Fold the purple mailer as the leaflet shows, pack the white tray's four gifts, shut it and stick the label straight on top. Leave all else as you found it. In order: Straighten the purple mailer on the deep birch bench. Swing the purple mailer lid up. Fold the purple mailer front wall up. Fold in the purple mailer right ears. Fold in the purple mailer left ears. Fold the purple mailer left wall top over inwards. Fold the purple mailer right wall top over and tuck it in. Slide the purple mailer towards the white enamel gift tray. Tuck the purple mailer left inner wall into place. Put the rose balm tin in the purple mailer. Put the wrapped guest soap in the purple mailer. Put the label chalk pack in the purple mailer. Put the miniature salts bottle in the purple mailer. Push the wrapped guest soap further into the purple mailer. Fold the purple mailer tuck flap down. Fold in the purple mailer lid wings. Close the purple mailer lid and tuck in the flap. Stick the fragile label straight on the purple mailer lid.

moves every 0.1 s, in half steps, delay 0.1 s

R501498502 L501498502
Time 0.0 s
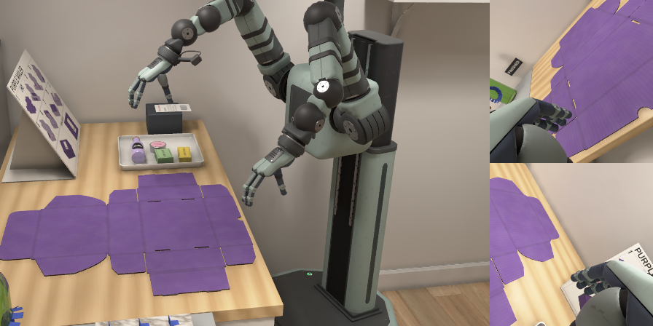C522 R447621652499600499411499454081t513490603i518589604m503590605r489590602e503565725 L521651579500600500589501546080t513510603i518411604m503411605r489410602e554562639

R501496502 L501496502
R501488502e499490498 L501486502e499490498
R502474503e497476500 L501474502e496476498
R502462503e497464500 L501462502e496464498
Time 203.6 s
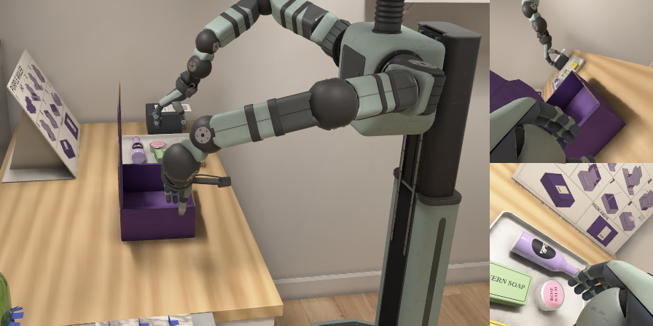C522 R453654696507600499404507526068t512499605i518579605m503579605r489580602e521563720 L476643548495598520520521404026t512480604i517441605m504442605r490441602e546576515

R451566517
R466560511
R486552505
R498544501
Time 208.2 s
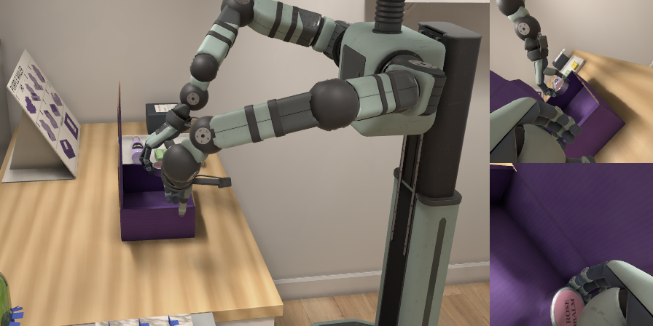C522 R457657617507600502402507483043t512509605i518565605m503566605r489560602e503565669 L475644548496598520520521404026t512480604i517441605m504442605r490441602e546575515

R502566503
R502556503498500501500
R502542503
R502524503
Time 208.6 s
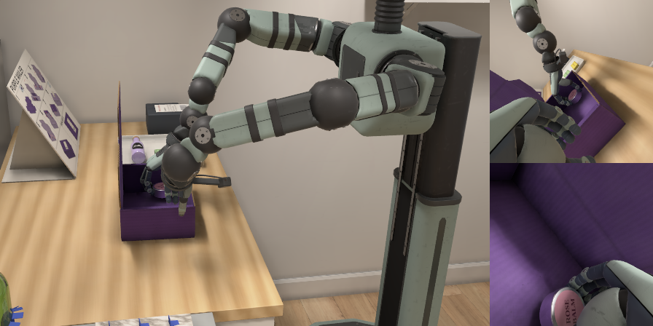C522 R457670617507600502402507483043t512509605i518565605m503566605r489560602e502573667 L475644548496598520520521404026t512480604i517441605m504442605r490441602e546575515

hold
hold
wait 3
R501498504
hold
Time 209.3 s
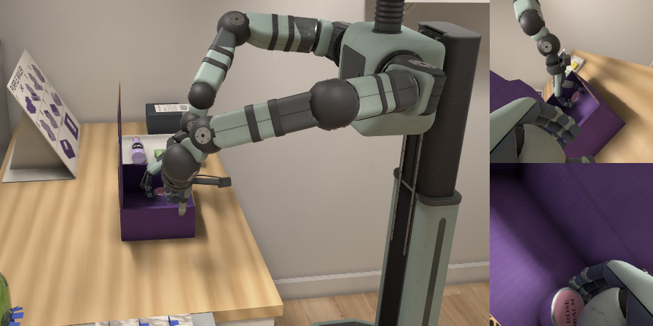C522 R456671618507600501402507483043t512509605i518565605m503566605r489560602e501574667 L475644548496598520520521404026t512480604i517441605m504442605r490441602e546575515

hold
hold
Rt500507500i500496500m500498500
Rt500501500i500499500m500499500
Rt500499500i500501500m500501500r500501500
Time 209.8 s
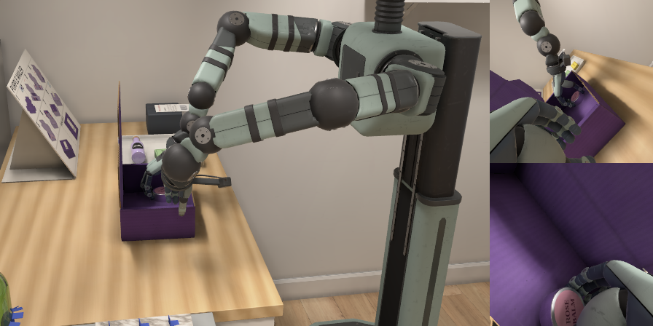C522 R456671618507600501402507483045t512509605i518565605m503566605r489560602e501574667 L475644548496598520520521404026t512480604i517441605m504442605r490441602e546575515

hold
Rt500499500i500501500m500501500r500502500
Ri500501500m500502500r500502500
Rt500495500i500505500m500505500r500506500
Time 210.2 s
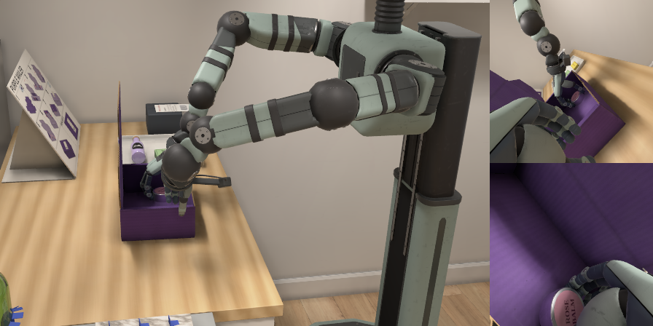C522 R456671618507600501402507483048t512507605i518567605m503568605r489562602e501574667 L475644548496598520520521404026t512480604i517441605m504442605r490441602e546575515

Rt500493500i500510500m500508500r500512500
Rt500495500m500507500r500513500
Rt500498500r500510500
hold
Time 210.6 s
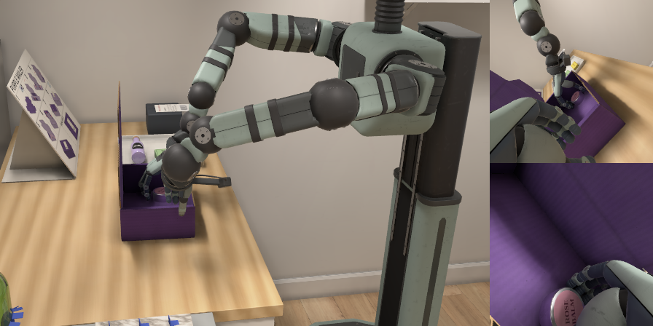C522 R456671618507600501402507483062t512501605i518576605m503576605r489576602e501574667 L475644548496598520520521404026t512480604i517441605m504442605r490441602e546575515

hold
R502482503t500501500
R502454503
R501422502e506456515
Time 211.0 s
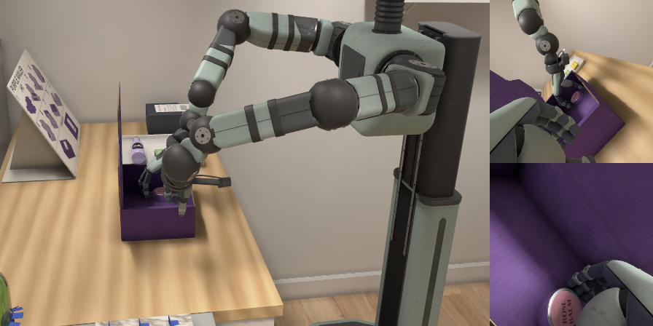C522 R456667618507600501402507483062t512502605i518576605m503576605r489577602e502571668 L475644548496598520520521404026t512480604i517441605m504442605r490441602e546575515

R501402502
R497400520
R491414546501500502500
R483442576501500504500
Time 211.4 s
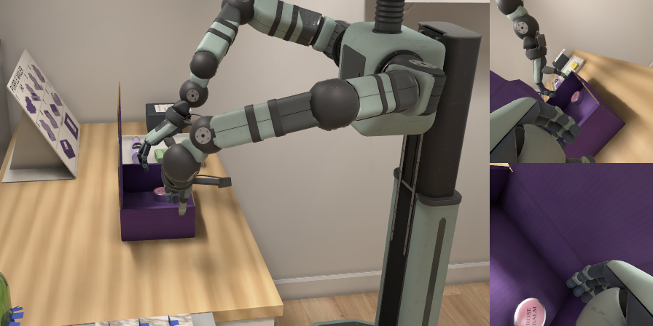C522 R455647622506600502402506483062t512502605i518576605m503576605r489577602e505558675 L475644548495598520520521404026t512480604i517441605m504442605r490441602e546575515

R476474598499500506500
R477494609497500507500e515504594
R481502611497498507500
R493508612497496507500
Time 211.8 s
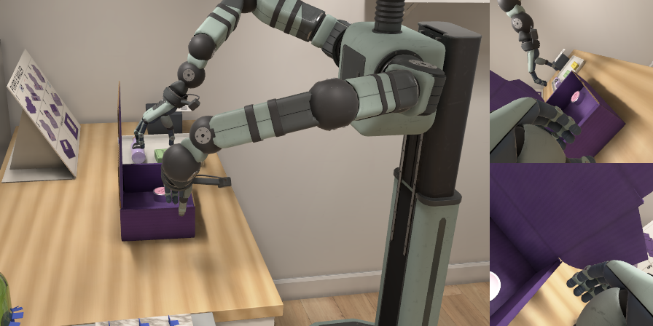C522 R450644646501600500402501482062t512502605i518576605m503576605r489577602e509556694 L475644548496598520520521404026t512480604i517441605m504442605r490441602e546575515

R511514610499494508500
R524518608497492510500
R532522605497492510500
R533522606497490510500e567542602
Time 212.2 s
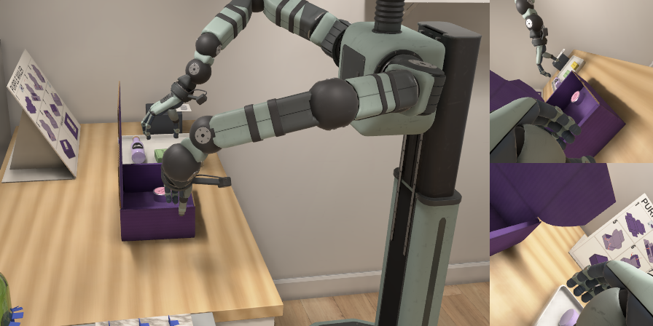C522 R455649669494600498403494477062t512502605i518576605m503576605r489577602e519560716 L475643548495598520520521404026t512480604i517441605m504442605r490441602e546575515

R533522606499490508500e576550598
R527518584499492508500e565542572
R515508538
R506502508
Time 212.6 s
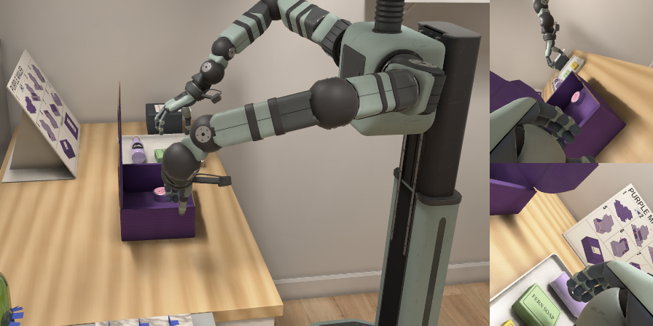C522 R459652683489599497405489472062t512502605i518576605m503576605r489577602e532568731 L476643549495598520520520404026t512480604i517441605m504442605r490441602e545576515

R500500497502500499500
hold
R490514497t500499500r500499500
R468540493t500504500i499498500m501499500
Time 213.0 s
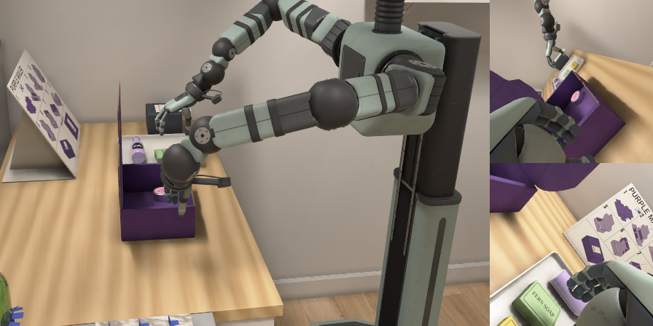C522 R458653683490599498404490472062t512502605i518576605m503576605r489577602e531568730 L475644548496598520520521404026t512480604i517441605m504442605r490441602e545576515

R458560488t501500500i499499500
R468562489m500499500
R483556493t500505500i500496500m500498500
R496548498t500501500i500499500m500499500
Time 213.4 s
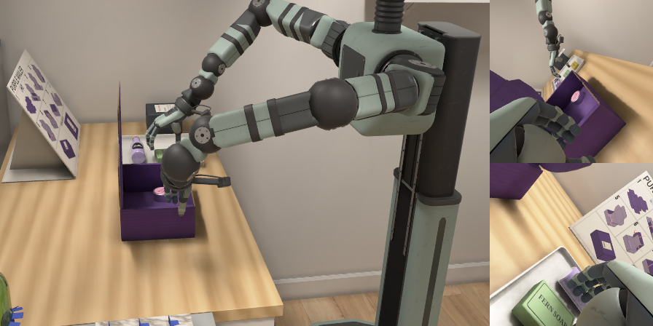C522 R450666681490600498404490472059t513503605i517575605m503575605r489576602e521573722 L475644548496598520520521404026t512480604i517441605m504442605r490441602e545576515

R503534500t500505500i500497500m500498500
R504516502t500498500i500502500m500501500
hold
hold
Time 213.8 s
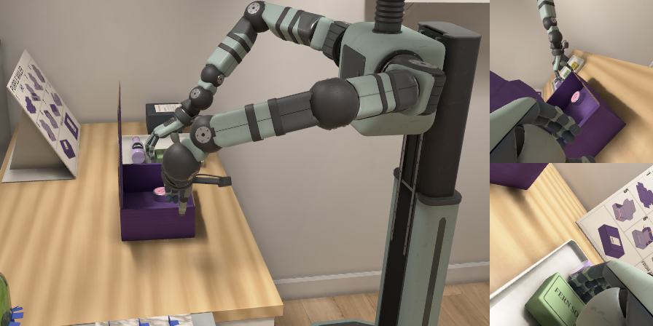C522 R450671681490599498404490472057t513505605i517575605m503575605r489576602e519575721 L475643548495598520520521404026t512480604i517441605m504442605r490441602e546576515

Rt499497500
R503500500t499502500i500497500m500496500r500497500
Ri500496500m500495500r500496500
Ri500496500m500495500r500496500
Rt500503500i500496500m500495500r500495500
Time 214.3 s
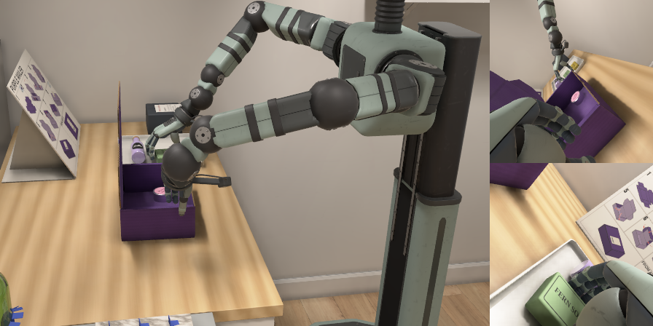C522 R451671681490599498404490472053t513506605i517571605m504571605r489572602e519575721 L475643548495598520520521404026t512480604i517441605m504442605r490441602e546576515

Ri500496500m500495500r500495500
Rt500503500i500495500m500495500r500495500
Rt500503500i500495500m500495500r500495500
Rt500503500i500495500m500495500r500495500
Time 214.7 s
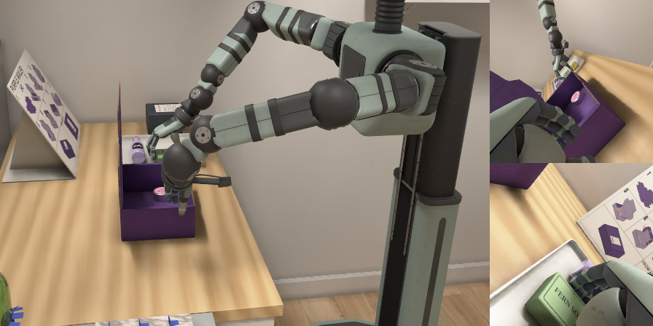C522 R451671681490599498404490472045t513507605i517565605m504564605r489566602e519575721 L475644548496598520520521404026t512480604i517441605m504442605r490441602e545576515

Rt500504500i500495500m500495500r500495500
Ri500495500m500499500r500495500
Rt500499500i500497500r500494500
Rt500505499m500498499
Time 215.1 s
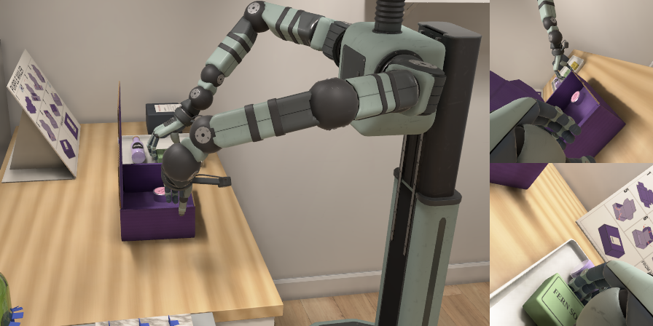C522 R450671681490599498404490472043t513506605i517562606m504562605r489560603e519575721 L475644548496598520520521404026t512480604i517441605m504442605r490441602e545576515

Rt500511499i500496499m500497499r500498499
Rt500516499i500494499m500496499r500498499
Rt500514499
Rt500516498i500492498m500495499r500498500
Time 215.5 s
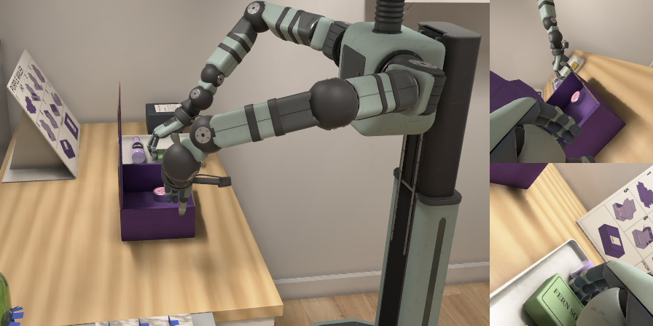C522 R451671681490599498404490472041t513508605i517562606m503561605r489560602e519575721 L475643548496598520520521404026t512480604i517441605m504442605r490441602e546576515

hold
Rt500515498
Rm500495499
hold
hold
R502500499
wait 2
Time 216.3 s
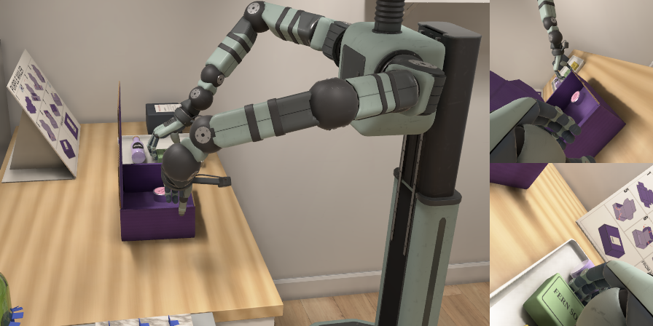C522 R450671681490599498404490472040t513508604i517561605m503561605r489560603e519575720 L475643548495598520520521404026t512480604i517441605m504442605r490441602e546576515

R503462498
R504426492e523464518
R506410467498502501500e515458507
R512416438500504500500t499515499r501497499e496456483
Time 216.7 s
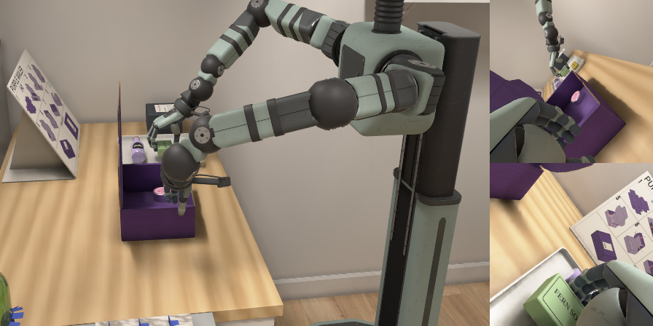C522 R451659678490599497404490473040t513508604i517561605m503561605r489560603e522569723 L475643548496598520520521404026t512480604i517441605m504442605r490441602e546576515

R518428407502506499500
R520442390502508499500
R519454381500508500500
R518462380500506500500
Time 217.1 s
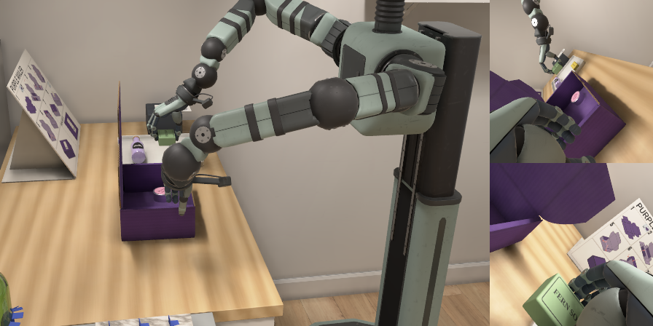C522 R454647656490599498403490478040t513508605i517561605m503561605r490560602e515560710 L475644548496598520520521404026t512480604i517441605m504442605r490441602e545576515

R513474376500506500500e453478389
R509486374e457494381
R506496373500502500500e466500375
R503498373500502500500e475508374
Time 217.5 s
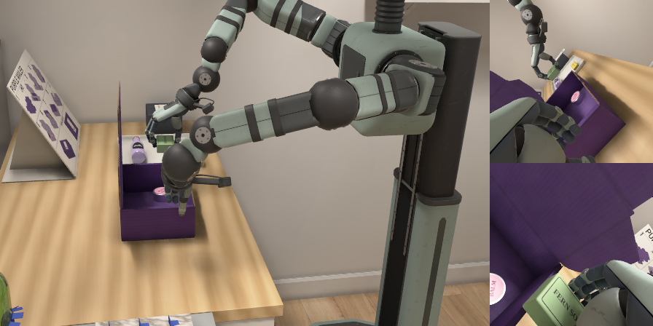C522 R456643629490600498402490480040t513508605i517561605m503561605r490560602e507556686 L475644548496598520520521404026t512480604i517441605m504442605r490441602e546576515

R503498373e484516377
R504500374500502500500e494522377
R504500374e504526377
R504502377498502501500e512534381
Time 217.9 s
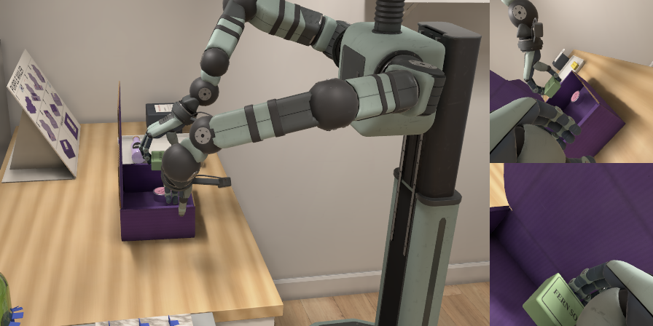C522 R456643602491600499402490482040t513508605i517561605m503561605r490560602e505560660 L475644548496598520520521404026t512480604i517441605m504442605r490441602e546575515

R499522395
R495548420
R491568455
R490578483
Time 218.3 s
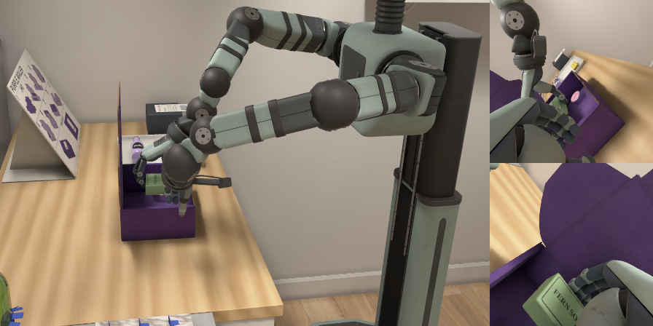C522 R455655583491600499402490482040t513508605i517561605m503561605r490560602e508571642 L475644548495598520520521404026t512480604i517441605m504442605r490441602e546575515

R490576500
R494568502
R497556502
R501544502
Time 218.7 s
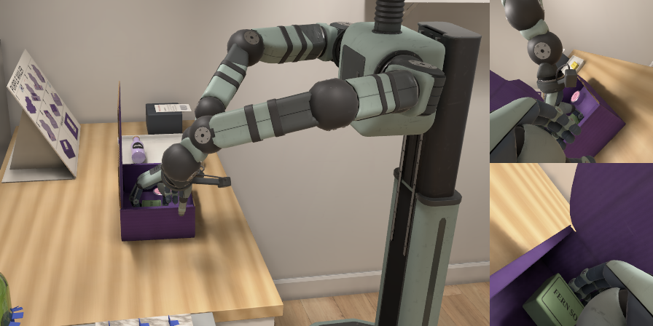C522 R453668583490600499402490482040t513508605i517561605m503561605r490560602e509582638 L475644548496598520520521404026t512480604i517441605m504442605r490441602e546575515

R502524503
hold
hold
hold
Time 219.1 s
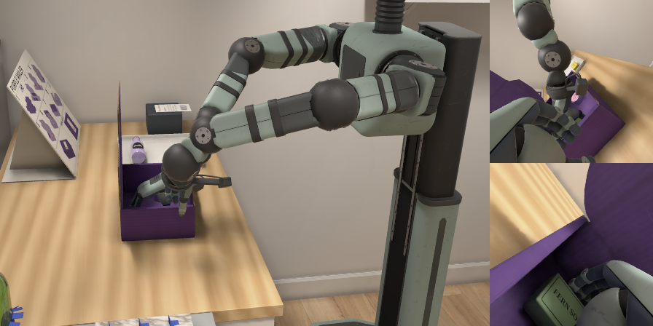C522 R453671583490599498402490482040t513508605i517561605m503560605r490560602e510585638 L475644548495598520520521404026t512480604i517441605m504442605r490441602e546575515

hold
Rt500512499i500495499m500496499r500499500
Rt500504500i500498500m500499500
Rt500499500i500501500m500501500r500501500
hold
Rt500499500i500501500m500501500r500501500
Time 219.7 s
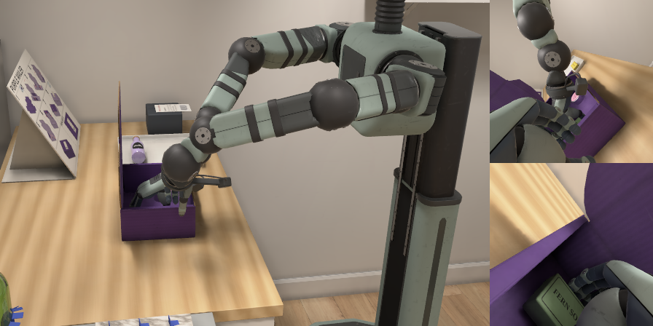C522 R453671583490600498402490482043t513506604i517562605m503561605r490561602e510585638 L475644548496598520520521404026t512480604i517441605m504442605r490441602e546576515

Rt500499500i500501500m500501500r500501500
Rt500497500i500503500m500503500r500503500
Rt500494500i500509500m500508500r500509500
Rt500493500i500510500m500511500r500512500
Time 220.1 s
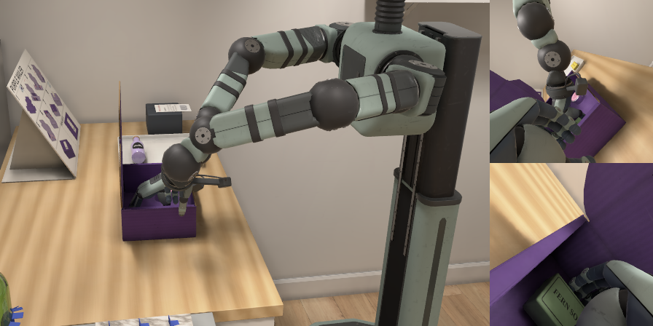C522 R453671583490600498402490482046t513505604i517564605m503564605r490563602e509585638 L475644548496598520520521404026t512480604i517441605m504442605r490441602e546576515

hold
hold
hold
hold
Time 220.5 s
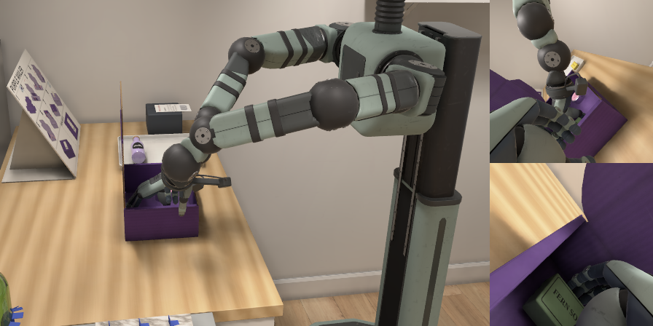C522 R453671583490600498402490482061t513499605i517573605m503573605r490574602e509585638 L475644548496598520520521404026t512480604i517441605m504442605r490441602e546575515

hold
hold
Rt500504500
Rt500505500
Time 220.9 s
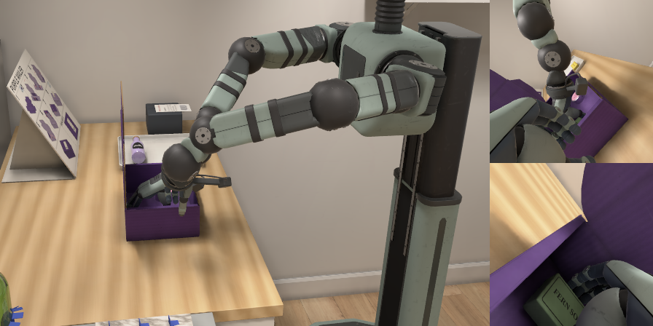C522 R453671583490600498402490482061t512499604i518573605m503574605r490574602e509585638 L475644548495598520520521404026t512480604i517441605m504442605r490441602e546575515

hold
Rt500503500i500499500m500499500
Rt500508501i500496501m500498500
R502496503t501512500i500493500m500496499
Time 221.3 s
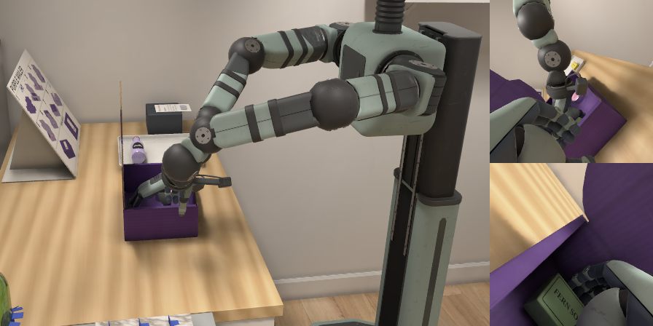C522 R453671583490600498402490482056t512504605i517571606m503572605r490574602e509585638 L475644548495598520520521404026t512480604i517441605m504442605r490441602e546576515

R502470503t500503500i500501500m500501500
R502440503
R511410505i500505500
R522400511
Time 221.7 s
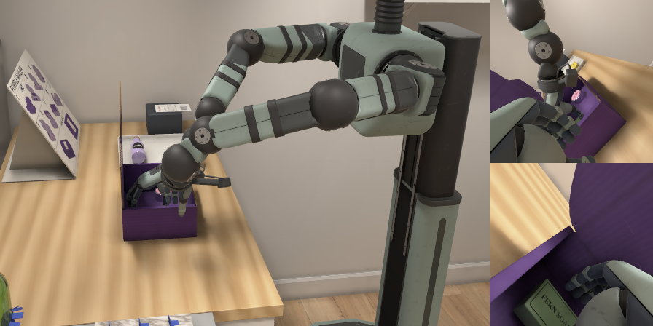C522 R455657584490599498402490482055t513506604i518573605m503574605r490574602e509576640 L475644548496598520520521404026t512480604i517441605m504442605r490441602e546575515

R520406532e491432543
R513422560500502497500
R499452586502502496500
R489482603501500494500
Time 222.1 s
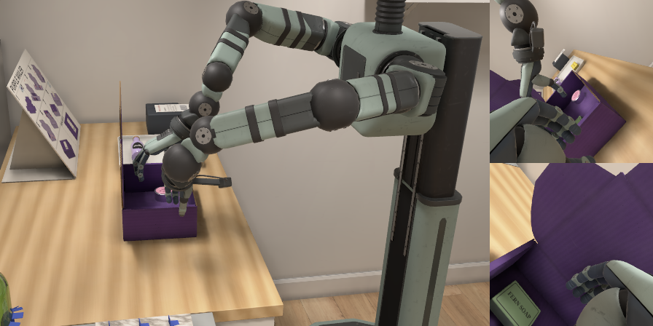C522 R457644594491600499402491483055t513505604i518573605m503574605r490574602e506562653 L475643548495598520520521404026t512480604i517441605m504442605r490441602e546576515

R483498612501500494500
R483498612501500494500
R485498611501500494500e496494596
R485498611501500494500e502500596
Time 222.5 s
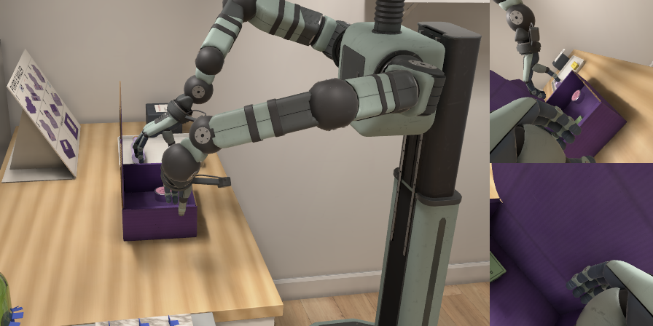C522 R453644617495600499402495483056t513505604i518573605m503574605r490574602e505558673 L475644548496598520520521404026t512480604i517441605m504442605r490441602e546576515

R483498612501500494500
R485498611501500494500
R491500612
R501504609500500497500
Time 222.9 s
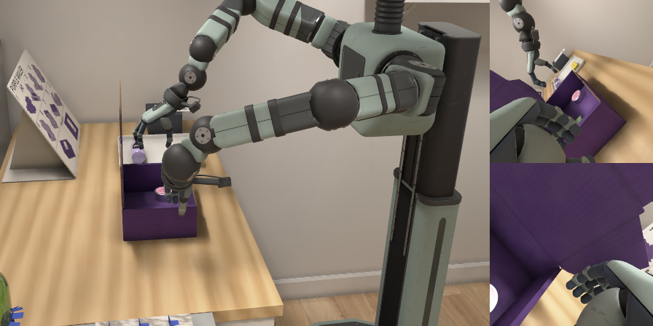C522 R450644641498600500401498483056t513505604i518573605m503574605r490574602e508557693 L475644548496598520520521404026t512480604i517441605m504442605r490441602e546576515

R523508606500500500500
R543512602500502503500e542516598
R555514598500502507500
R560516595500502507500
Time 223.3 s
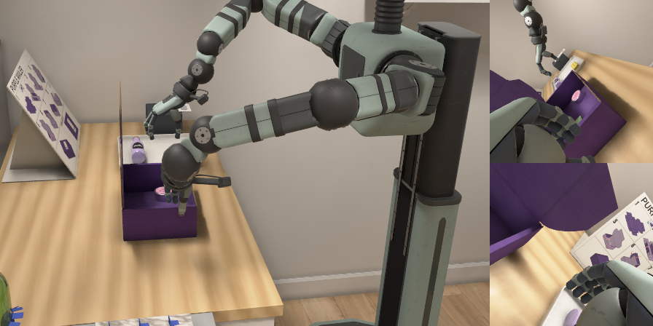C522 R457646663496600500401496484056t513505604i518573605m503574605r490574602e518560714 L475643548496598520520521404026t512480604i517441605m504442605r490441602e546576515

R560518592499502506500
R560518592497502507500
R560516595499502508500
R557514587
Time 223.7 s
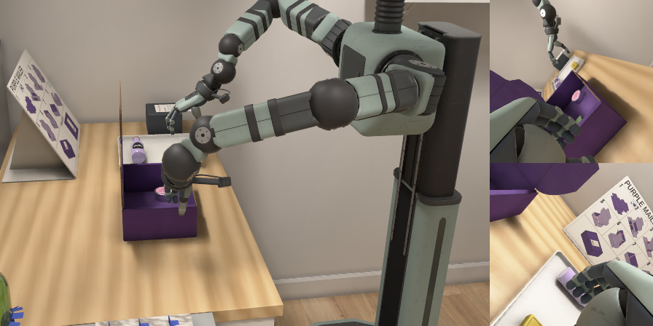C522 R469650682491600499402491485056t513505604i518573605m503574605r490574602e537570735 L475644548496598520520521404026t512480604i517441605m504442605r490441602e546576515

R537510552500500503500
R515504518
hold
hold
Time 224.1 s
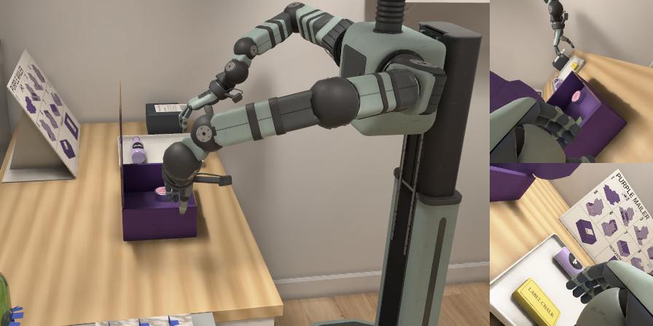C522 R474652689490599499402490485056t513505604i518573605m503574605r490574602e548578741 L475644548496598520520521404026t512480604i517441605m504442605r490441602e545576515

hold
hold
hold
R504496502
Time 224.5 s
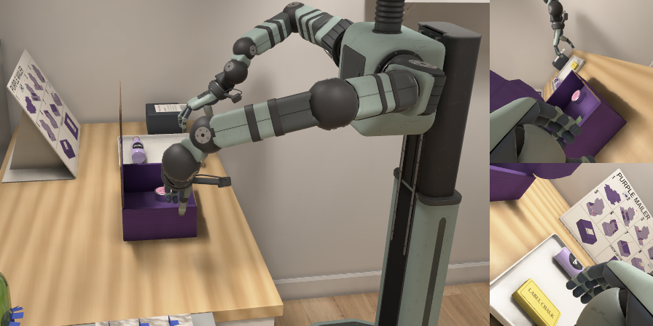C522 R474652689490600499402490485056t513505604i518573605m503574605r490574602e548578741 L475643548496598520520521404026t512480604i517441605m504442605r490441602e545576515

hold
hold
hold
R478528493t500501500r500498500
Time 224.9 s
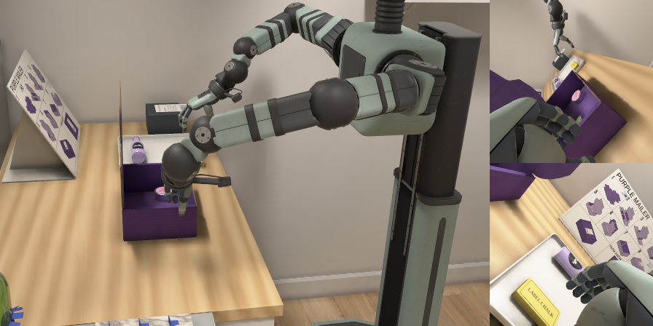C522 R474652689490600499402490485056t513505604i518573605m503574605r490574602e548579742 L475644548496598520520521404026t512480604i517441605m504442605r490441602e545576515

R455556488t500505500i500498500m500499500
R455566488t500501500i500499500r500499500e419482454
R471562491498500501500t500502500r500499500e444508466
R488554496t500499500i500499500m500498500
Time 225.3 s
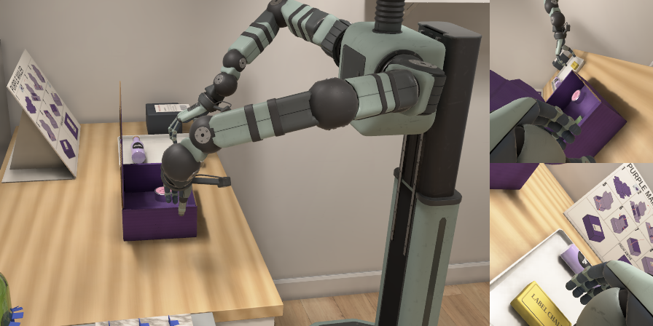C522 R465665687490600499402490485052t513508604i517572605m503573605r490573602e533574734 L475644548496598520520521404026t512480604i517441605m504442605r490441602e545576515

R500544500
R504526499m500499500
hold
hold
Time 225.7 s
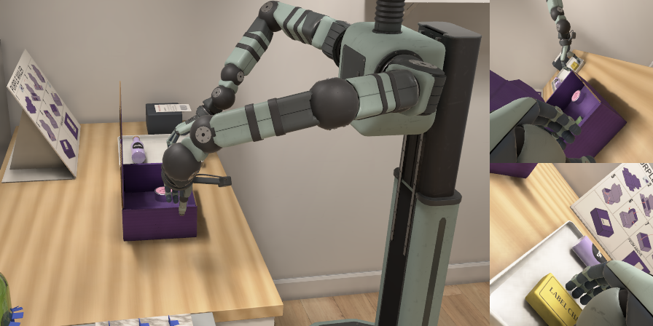C522 R465671687490599498402490485052t512507604i517572605m503572605r490572602e529576731 L475643548496598520520521404026t512480604i517441605m504442605r490441602e546576515

hold
hold
hold
R500500500
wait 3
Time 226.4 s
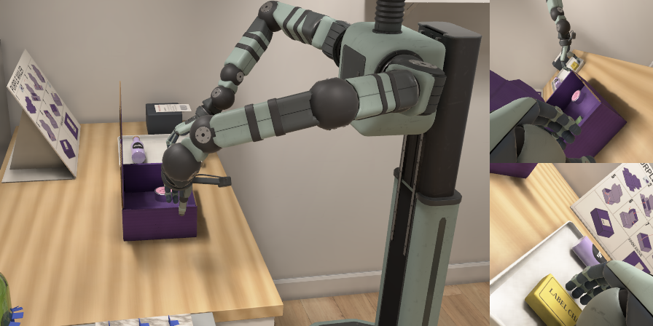C522 R465671687490599498402490485053t512506604i517572605m503572605r490572602e529576731 L475643548496598520520521404026t512480604i517441605m504442605r490441602e545576515

Rt500504500i500497500m500496500r500497500
Rt500505500i500496500m500495500r500495500
Ri500495500m500495500r500495500
Rt500505500i500495500m500495500r500495500
Rt500505500i500495500m500495500r500495500
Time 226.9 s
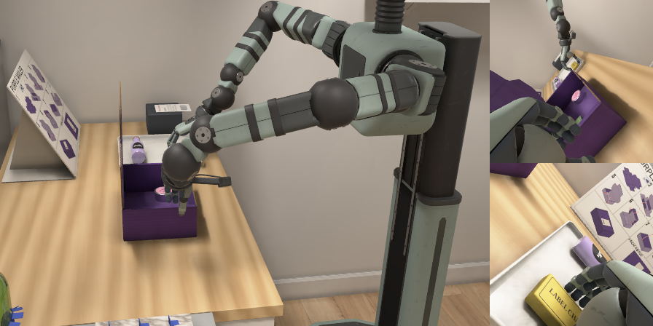C522 R465671687490599498402490485042t513511604i517566606m503565605r490566602e529576731 L475644548496598520520521404026t512480604i517441605m504442605r490441602e545576515

Ri500495500m500495500r500495500
Rt500504500i500495500m500495500r500495500
Rt500504500i500494500m500495500r500495500
Rt500505500i500494500m500495500r500494500
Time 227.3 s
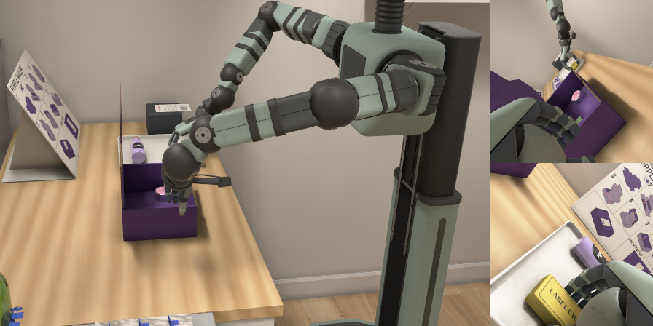C522 R465671687490599498402490485034t513513605i517560606m503560606r490560602e529576731 L475644548496598520520521404026t512480604i517441605m504442605r490441602e545576515

Rt500501500i500499500m500499500r500494500
Rt500506499i500498499m500499499r500499499
Rt501512498i500495498m500498498r500498499
Rt501515497i500493498r500498499
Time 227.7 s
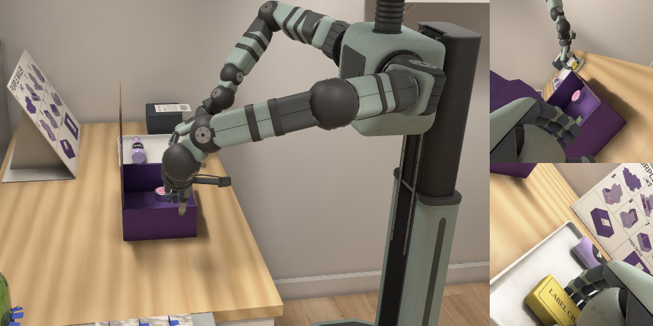C522 R465671687490599498402490485033t513514604i517559605m503559605r490558602e529576731 L475644548496598520520521404026t512480604i517441605m504442605r490441602e545576515

Rr500499500
Ri500493499m500496500
Rr500498500
Rt500513498
